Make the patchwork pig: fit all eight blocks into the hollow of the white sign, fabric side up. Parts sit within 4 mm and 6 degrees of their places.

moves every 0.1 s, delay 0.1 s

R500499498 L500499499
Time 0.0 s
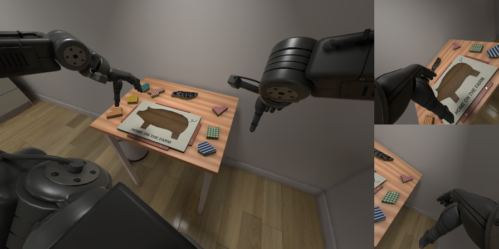C547 R549570322500600500558500582081t513490603i518589604m503590605r489590602l476588586e582502247 L450575353500600500442500418081t513510603i518411604m503410605r489410602l476412586e391519277 E535547

B500502500
B501508500
B502515500
R498500501 B504523500
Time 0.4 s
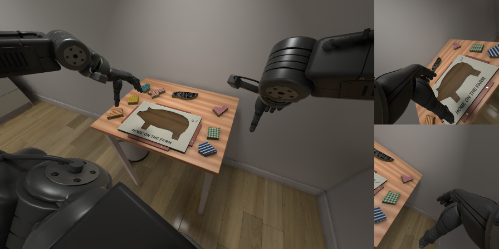C547 R548570322500600500558500582081t513490603i518589604m503590605r489590602l476588586e582502247 L450575354500600500442500418081t513510603i518411604m503410605r489410602l476412586e391519277 E535547

B505531501
R499500501 B506538501
B506543501
B507548501
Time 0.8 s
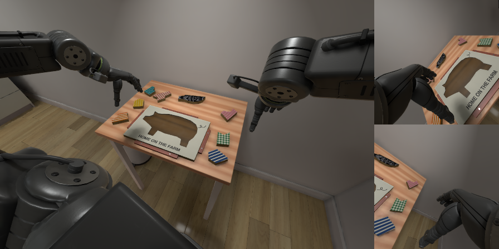C547 R548570322500600500558500582081t513490603i518589604m503590605r489590602l476588586e584502246 L450575354500600500442500418081t513510603i518411604m503410605r489410602l476412586e393519275 E535547

L500499498 B508553501
B509557501
B509560501
B509562501
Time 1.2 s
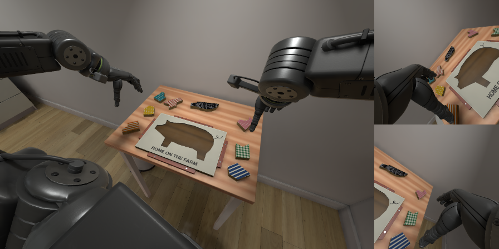C547 R548570322500600500558500582081t513490603i518589604m503590605r489590602l476588586e584502245 L450575354500600500442500418081t513510603i518411604m503410605r489410602l476412586e393519275 E535547

B509563501
B509563501
B509562501
B509559501
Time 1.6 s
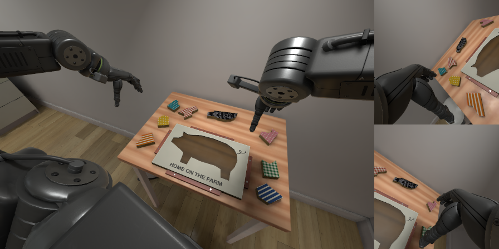C547 R549570322500600500558500582081t513490603i518589604m503590605r489590602l476588586e585502245 L450575353500600500442500418081t513510603i518411604m503410605r489410602l476412586e394519274 E535547

B509556501
B508553501
B507549500
B506543500
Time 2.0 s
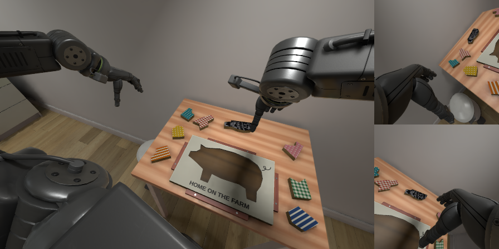C547 R549570322500600500558500582081t513490603i518589604m503590605r489590602l476588586e585502245 L450575353500600500442500418081t513510603i518411604m503410605r489410602l476412586e393519274 E535547

B506537501
B505530501
B503523500
B502516500
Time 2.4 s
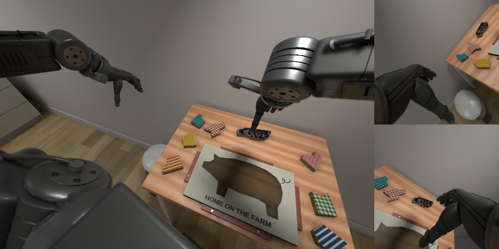C547 R549570322500600500558500582081t513490603i518589604m503590605r489590602l476588586e584502245 L451575353500600500442500418081t513510603i518411604m503410605r489410602l476412586e393519275 E535547

B501508500
hold
hold
E497502
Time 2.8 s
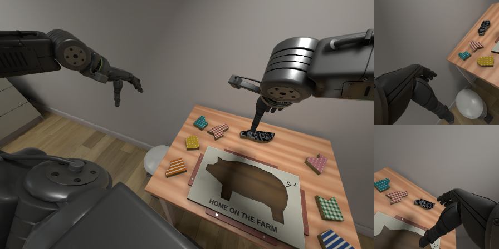C547 R549570322500600500558500582081t513490603i518589604m503590605r489590602l476588586e583502247 L451575353500600500442500418081t513510603i518411604m503410605r489410602l476412586e392519276 E535547

E479512
E451528
E425543
E416548
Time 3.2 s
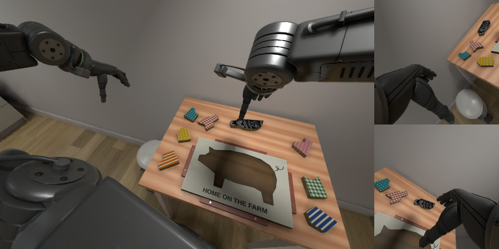C550 R541569326500600500551500586081t513490603i518589604m503590605r489590602l476588586e581501254 L441574350500600500449500414081t513510603i518411604m503410605r489410602l476412586e388518269 E531549

E431540
hold
hold
hold
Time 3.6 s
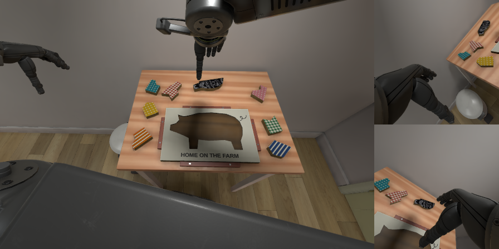C560 R510565337500600500523500597081t513490603i518589604m503590605r489590602l476588586e569498280 L407571330500600500477500403081t513510603i518411604m503410605r489410602l476412586e381515236 E513559

hold
hold
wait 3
Lr500506501l500501500
Li501500500m501500500r500528499l501515506
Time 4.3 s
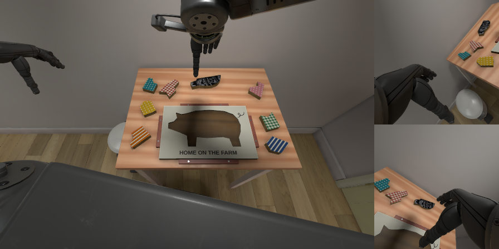C560 R508565337500600500521500598081t513490603i518589604m503590605r489590602l476588586e568497282 L405571328500600500479500402081t513510603i518411604m503410605r489410602l476412586e381514234 E512560

Li502500500r501552479l504541500
Lm502500500r502549457l506553479
Lr500529459l504539462
Lr500505475l502516465
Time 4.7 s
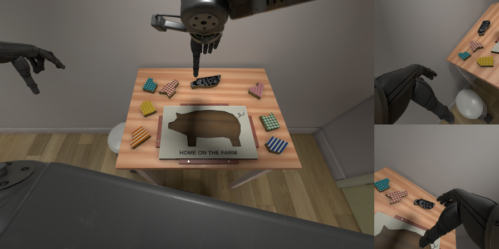C560 R508565337500600500521500598081t513490603i518589604m503590605r489590602l476588586e568497282 L405571328500600500479500402081t513510603i519411604m504410605r491460584l480452587e381514234 E512560

Lr501500492l500500482
Ll500500494
Lr501500498l500499498
Rr500495501l500499500 Lr500500497l501500498
Ri501500500m501500500r500472498l501485506
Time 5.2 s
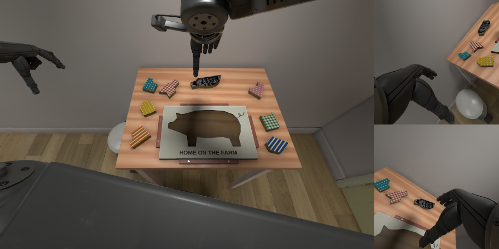C560 R508565337500600500521500598081t513490603i518589604m503590605r489590602l476588586e568497282 L405571328500600500479500402081t513511603i520411604m505411605r491467558l482467552e381514234 E512560

Ri502500500m502500500r501448478l504459500
Rr502452460l506447479
Rr501472457l504461462
Rr501492475l502485466
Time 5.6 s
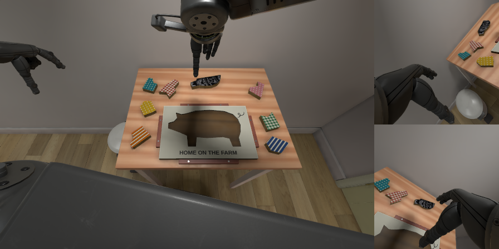C560 R508565337500600500521500598081t513490603i519589604m505590605r491541584l480548587e568497282 L405571328500600500479500402081t513511603i520411604m505411605r491466556l482467550e381514234 E512560

Rr501499492l500499483
Rr500500498
R501498499r500501497l500500496 L501498499
R501493499e499494500 L501493499e500494501
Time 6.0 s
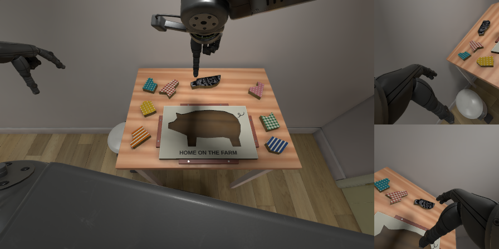C560 R508565337500600500521500598081t513489603i520589604m505590605r492533559l482533553e568497282 L405571328500600500479500402081t513511603i520411604m505411605r491466556l482467550e381514234 E512560

R501485499r500500498l500500498e499486501 L501485499e500486501
R501476498e499478500 L501476498e500478500
R501468498e500473499 L501468498e500474500
R501467498e500472499 L501466498e500473500
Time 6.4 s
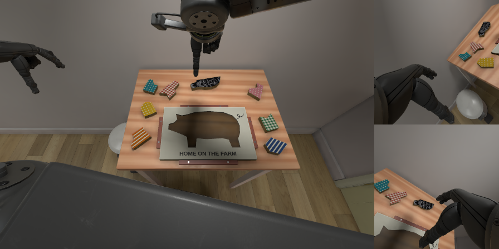C560 R508565337500600500521500598081t513489603i520589604m505590605r492534556l482533550e568496281 L405570328500600500479500402081t513511603i520411604m505411605r491466556l482467550e381513234 E512560

R501468499e500472500 L500468499e500473500
R500471499e499473501 L501471499e499473501
R500471499e499472501 L501471499e499473501
R500471499e499472501 L501471499e499472501
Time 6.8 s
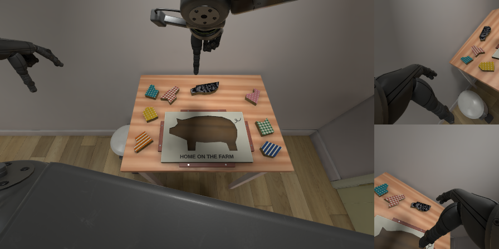C560 R508563337500600500521500598081t513489603i520589604m505590605r492534556l482533550e569496281 L405569328500600500479500402081t513511603i520411604m505411605r491466556l482467550e381513234 E512560

R501471498e499472501 L501471499e500471501
R501472498e499472501 L501472498e500472501
R501474498e499473501 L501473498e500472501
R501477499e499474502 L501477498e499473501
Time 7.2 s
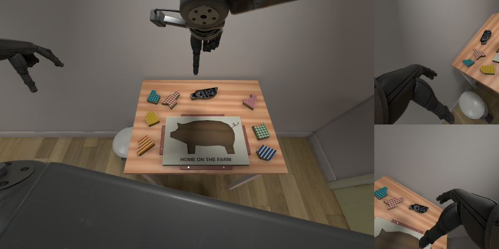C560 R508563337500600500521500598081t513489603i520589604m505590605r492534556l482533550e569497281 L405569328500600500479500402081t513511603i520411604m505411605r491466556l482467550e381514234 E512560

R501484499e498480502 L501484499e499479502
L501491499
hold
hold
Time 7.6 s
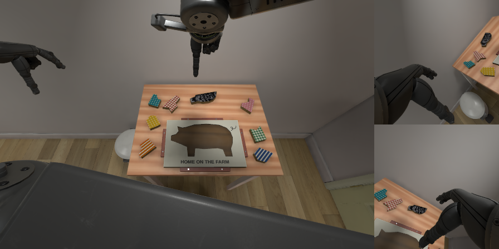C560 R508565337500600500521500598081t513489603i520589604m505590605r492534556l482533550e568497282 L405571328500600500479500402081t513511603i520411604m505411605r491466556l482467550e381514234 E512560

hold
R510509497t500503501i500494501m500497500 L509510501500504500500t500497501i500506501m500503500
R520520495500501500500t500509501i500492501m500491500 L518524503500508500500t500491501i500508501m500509500
R534535493500502500500t500510501m500489500 L531542506500514500500t500490501m500510500
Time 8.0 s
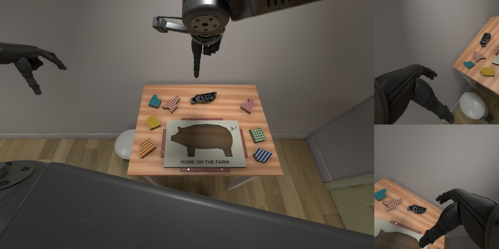C560 R509566337500600500521500598081t513491604i520586605m505588605r492534556l482533550e569498282 L406572328500600500477500403081t513509604i520414605m505412605r491466556l482467550e381515235 E512560

R543545491500504500500t500506500i500495500m500495500 L541554508500518500500t500496500i500505500m500505500
R549553489500507500500t500501500i500499500e528517503 L548563509500521500500t500499500i500501500
R552555488500509500500t500512501i500493501m500494500r500500499l501500499e526519503 L550566510501522500500t500488501i500507501m500506500r500500499l500500499
R552556488500512500500t500502500i500499500m500498500l501500500e524522505 L551568509501523500500t500498500i500501500m500502500r500499500l500501500
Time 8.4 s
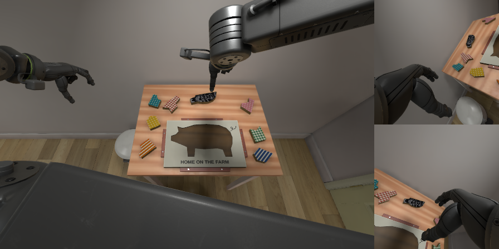C560 R520579335500600500525500597069t513499604i520580605m505581605r492534556l482533550e577502282 L417587331500600499461499408070t513502604i520420605m505419605r491466556l482467550e377520245 E512560

R552556488500515500500t500510500i500496500m500496500l501500499e523526506 L551568509501523500500t500489501i500505501m500505500r500500499l500500499
R553557488500518500500t500495499i500502499m500501500l500500501e521529508 L551568509500523500500t500504499i500498499m500499500r500500501l500500501
R553557488500520500500m500501500l500500501e519532509 L551568510500523500500r501500500
R553557488500523500500l500500501e518534509 L551567510501523500500m500498500r500500501
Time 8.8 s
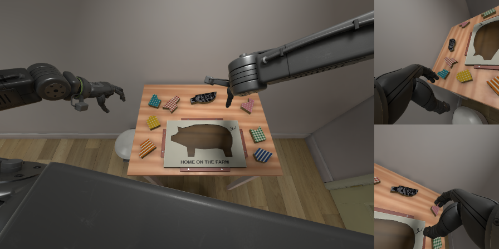C560 R539599331500600500542500591060t513504605i520577605m505577605r492534555l482533550e585509284 L434612335500600499437499423060t513496605i520424606m505423605r492466556l482467550e374538262 E512560

R553557488500525499500e517536509 L550567510501522499500
R553557488500528499500e515540509 L548565509501521500500
R553556488500531499500e513542508 L545560508501520500500
R552556488500534500500e512544507 L537548506501516500500r500500499
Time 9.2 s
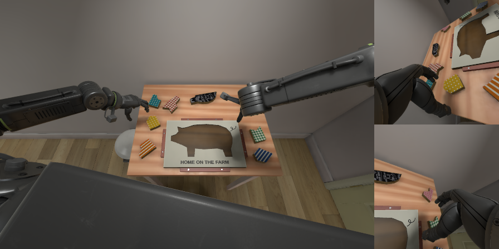C560 R556618328500600500565500576065t513500604i520578605m505578605r492534555l482533551e590521286 L450633338500600500420500440066t513500604i520422605m505422605r492466556l482467550e379562276 E512560

R552556488500537500500e511544505 L528535504500512500500
R550554488500538499500 L517520502500507500500
R547550489500537499500
R538540491500531499500
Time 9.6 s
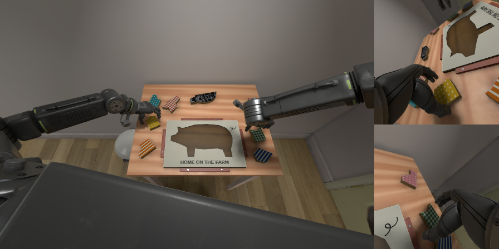C561 R572635325499600500590501544065t513500604i520578605m505578605r492534555l482533551e594535288 L458645340500600500413500451066t513500604i520422605m505422605r492466555l482467550e386575282 E512560

R528530493500524499500
R517518495
R509508497
hold
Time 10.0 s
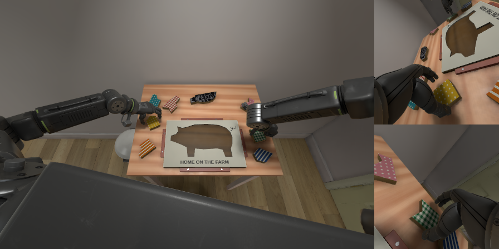C561 R580645323500600500598500520065t513500604i520578605m505578605r492534555l482533551e596544288 L458645340500600500412500452066t513500604i520422605m505422605r492466555l482467550e387576282 E512560

R501500499501501500500
hold
hold
R500499499500500500500
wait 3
L500499499
hold
hold
L500508499501501500500
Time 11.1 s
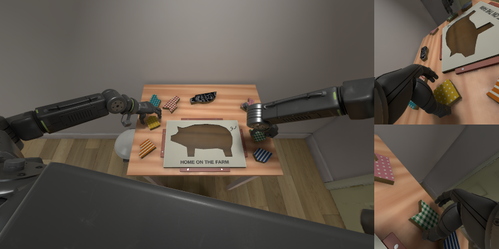C560 R581645323500600500598500519065t513500604i520578605m505578605r492534555l482533551e596545288 L458645340500600500412500452066t513500604i520422605m505422605r492466555l482467550e387576282 E512560

L500516500
L501518500
L501515499
L500509499
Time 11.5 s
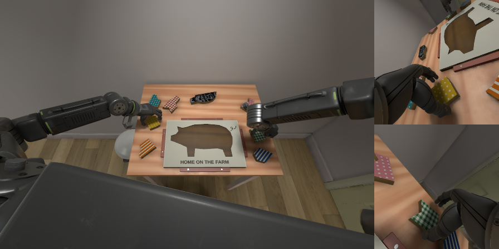C560 R581645323500600500598500519065t513500604i520578605m505578605r492534555l482533551e596545288 L458649340500600500412500452066t513500604i520422605m505422605r492466555l482467550e388578282 E512560

hold
hold
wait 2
Lt500494500i500506500m500505500
hold
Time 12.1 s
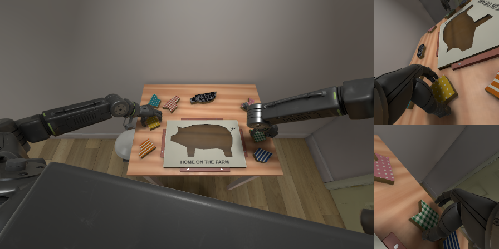C560 R581645323500600500598500519065t513500604i520578605m505578605r492534555l482533551e596545288 L458651340500600500412500453066t513500604i520422605m505422605r492466555l482467550e388579282 E512560

Lt500494500i500506500m500505500
Lt500494500i500506500m500505500
Lt500495500i500506500m500505500
Lt500495500i500506500m500505500
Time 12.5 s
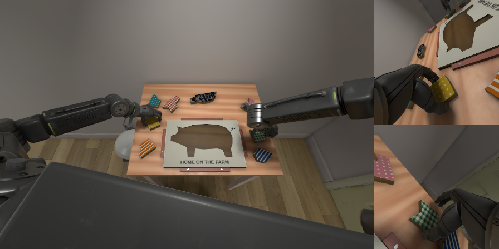C560 R581645323500600500598500519065t513500604i520578605m505578605r492534555l482533551e596545288 L458651340500600500412500452054t513494604i520428605m505427605r492466555l482467550e388579282 E512560

Lt500500501i500500501m500505500
Lt500495500i500502500m500501499l500500499
Lt501488499i500504500m500503499r500500498l500500498
Lt501482498i500508499m500505499l501500498
L501497499m500507499r500500497l501500498
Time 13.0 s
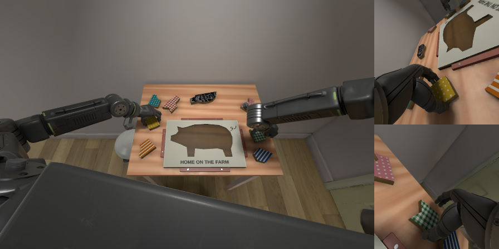C560 R581645323500600500598500519065t513500604i520578605m505578605r492534555l482533551e596545288 L458651340500600500412500452049t513492605i520431605m505430605r492466555l482467550e388579282 E512560

L501491499i499509499m500508499l501500498
L503483498r500500498
L507475496500502500500t501484498r500500498l500500498
L516472492500504500500
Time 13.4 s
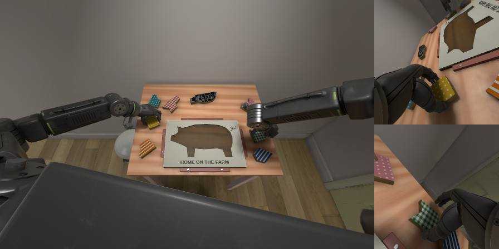C561 R581645323500600500598500519065t513500604i520578605m505578605r492534555l482533551e596545288 L459649340500600501412500452048t513491604i520431605m506431605r492467552l483467547e388578282 E512560

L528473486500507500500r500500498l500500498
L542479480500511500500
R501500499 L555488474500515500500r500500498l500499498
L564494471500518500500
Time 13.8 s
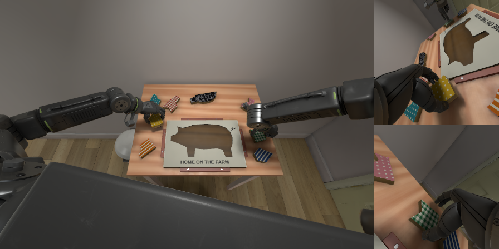C560 R581645323500600500598500519065t513500604i520578605m505578605r492534555l482533551e596545288 L466641337500600501409500458048t513491604i520431605m506431605r492467550l482467545e388577284 E512560

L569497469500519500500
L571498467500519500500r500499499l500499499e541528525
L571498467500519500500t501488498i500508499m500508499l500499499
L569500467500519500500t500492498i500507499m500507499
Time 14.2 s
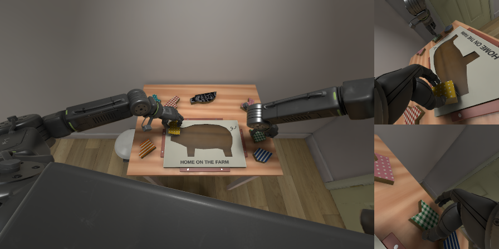C561 R581645323500600500598500519065t513500604i520578605m505578605r492534555l482533551e596545288 L487640328500600500403500477027t514477603i519438604m505437604r492467549l482466544e398586290 E512560

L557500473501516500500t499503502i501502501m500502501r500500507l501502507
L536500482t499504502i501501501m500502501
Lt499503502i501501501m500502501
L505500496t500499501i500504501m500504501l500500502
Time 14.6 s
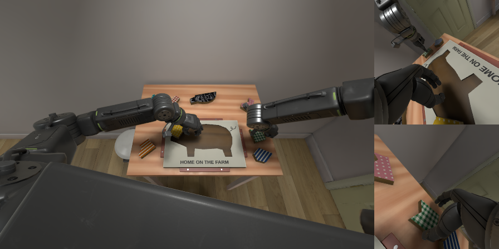C561 R581646323500600500598500519065t513500604i520578605m505578605r492534555l482533551e596545288 L505640319500600501400500495021t513475604i520443605m505442605r492466553l482467548e412593297 E512560

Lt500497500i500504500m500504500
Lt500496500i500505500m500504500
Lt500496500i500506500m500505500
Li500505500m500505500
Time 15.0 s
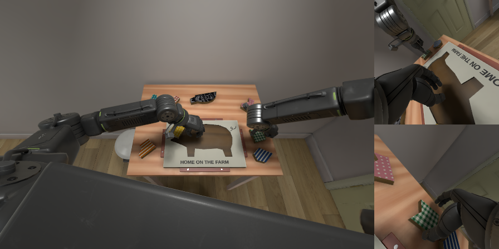C560 R581645323500600500598500519065t513500604i520578605m505578605r492534555l482533551e596545288 L507640318500600501400500496015t513473604i520447605m505446605r492466555l482467550e413594297 E512560

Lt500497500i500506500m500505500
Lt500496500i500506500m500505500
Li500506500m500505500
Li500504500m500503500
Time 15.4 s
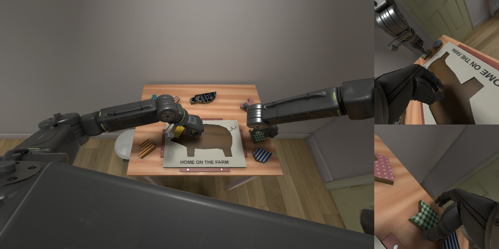C561 R581645323500600500598500519065t513500604i520578605m505578605r492534555l482533551e596545288 L507640318500600501400500496004t513470604i520454606m505452605r492466555l482467550e413594297 E512560

L495499501500504503500t499507500i499491499m500492500
L489498505500510506500t499513500i500484500m500485500
L479497511500518508500t500518500i500482500m500481500
L469497515500526508500t500519500i500479500m500481500
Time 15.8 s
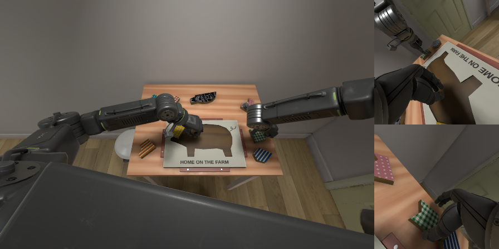C560 R581645323500600500598500519065t513500604i520578605m505578605r492534555l482533551e596545288 L506640318498600501400498498006t513470604i520454606m505451605r492466555l482467550e413593298 E512560

L463498518500531504500t500519500i500480500m500482500
L461499519498532499500t500516500i500483499m500485500
L466502517497528494500
L473506513497522492500
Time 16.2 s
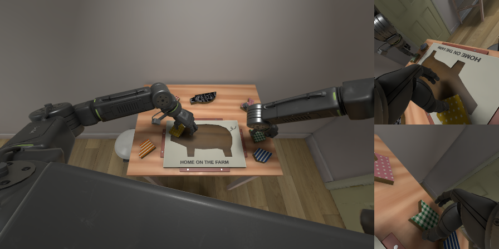C561 R581646323500600500598500519065t513500604i520578605m505578605r492534555l482533551e596545288 L496640323492600503404491526052t512492605i520428606m506428605r492466555l482467550e410587301 E512560

L482506508497515493500
L490505504
hold
L499501500
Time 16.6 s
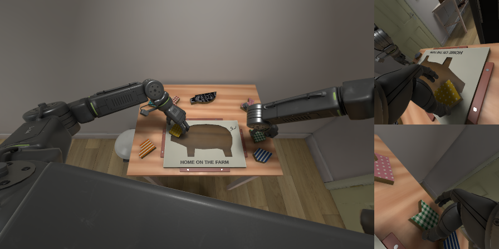C561 R581645323500600500598500519065t513500604i520578605m505578605r492534555l482533551e596545288 L488641328500600500412500548067t513500605i520421605m506421605r492466555l482467550e409586300 E512560

hold
hold
L500508499
L501515500
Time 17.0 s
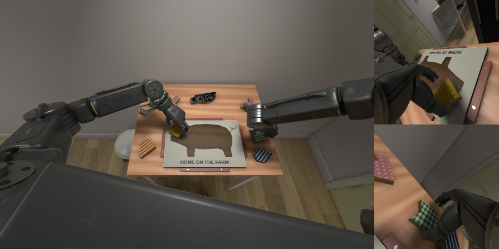C561 R581645323500600500598500519065t513500604i520578605m505578605r492534555l482533551e596545288 L488642328500600500413500549067t513500605i520421605m506421605r492466555l482467550e409586300 E512560

L501518499
L501515499
L500509499
hold
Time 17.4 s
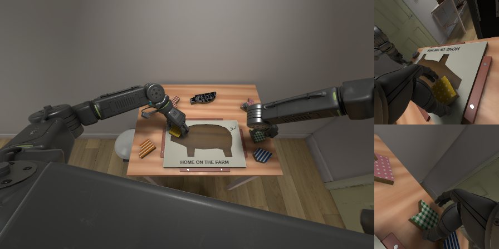C561 R581645323500600500598500519065t513500604i520578605m505578605r492534555l482533551e596545288 L488647328500600499413501549067t513500605i520421605m506421605r492466555l482467550e410588300 E512560

hold
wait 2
Lt500495500i500506500m500505500
hold
Li500506500m500505500
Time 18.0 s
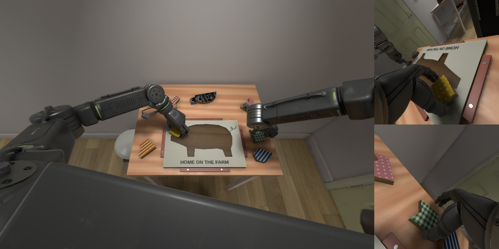C561 R581645323500600500598500519065t513500604i520578605m505578605r492534555l482533551e596545288 L488648328500600500413500549065t513499605i520422605m506422605r492466555l482467550e411589300 E512560

Lt500496500i500506500m500505500
Lt500496500i500506500m500505500
Lt500496500i500506500m500505500
Lt500496500i500505500m500505500
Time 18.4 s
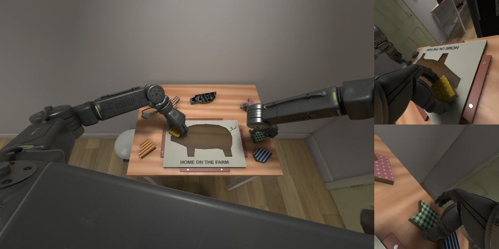C561 R581645323500600500598500519065t513500604i520578605m505578605r492534555l482533551e596545288 L488648328500600500413500549052t513494605i520430605m505429605r492466555l482467550e411589300 E512560

Lt500501500i499500500m500505500
Lt500498500i499501500m500501500
Lt500491500i499504500m500502499r500500499l500500499
Lt501484499i500507500m500505499r500500497l500500498
Lt501483498i500508499m500507498
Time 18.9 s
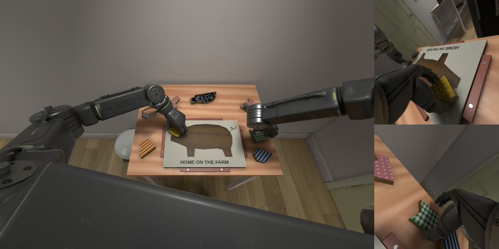C561 R581645323500600500598500519065t513500604i520578605m505578605r492534555l482533551e596545288 L488648328500600500413500549049t512493605i520432605m505432605r492466555l482467550e411589300 E512560

L500496499t501484498i499509499m500508498l501500498
L500491499t501484498r500500498l501500498
L502483498501499500500i499509499r500500498
L505477497500497500500r500500498l500500498
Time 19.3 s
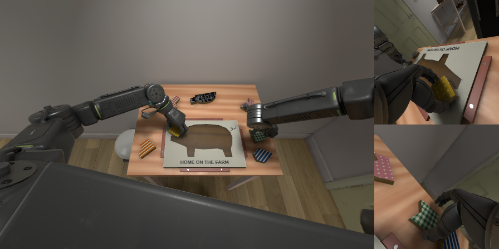C561 R581645323500600500598500519065t513500604i520578605m505578605r492534555l482533551e596545288 L488646328500600500413500549048t513492604i520433605m506432605r492466552l483467547e410588300 E512560

L513477493500493500500
L523484488500489500500r500500498l500500498
L534491483500484500500
L544496477500479500500
